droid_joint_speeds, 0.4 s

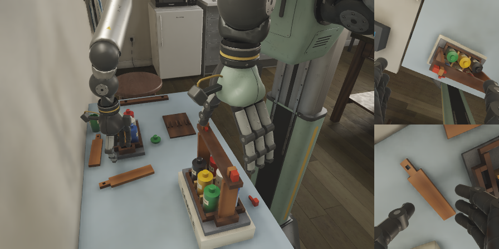R joints 95 14 -126 78 -56 12 -78, 579 -114 113, -1 0 -100, -59 -81 1, 56, tips 0 -40 145, 23 34 147, 0 34 146, -23 33 147. L joints 138 46 -131 122 -71 25 -107, 455 265 364, 0 0 -100, 9 -100 0, 126, tips 0 76 145, 23 -74 147, 0 -74 147, -23 -74 147. Torso joints 836. Base. Camera 717 552 657, -42 -71 -57, -86 51 0

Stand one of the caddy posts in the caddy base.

[-0.13, -0.21, -0.08, -0.13, 0.10, -0.06, -1.10, 0.57, 0.000, 0.002, 0.000, 0.000, 0.004, 0.000, 0.000, 0.006, 0.000, 0.000, 0.005, 0.000, 0.00, 0.00, 0.00, 0.00, 0.00, -0.01, 0.00, 0.00, 0.000, 0.000, 0.000, 0.000, 0.000, 0.000, 0.000, 0.000, 0.000, 0.000, 0.000, 0.000, 0.002, 0.000, 0.000, 0.000]
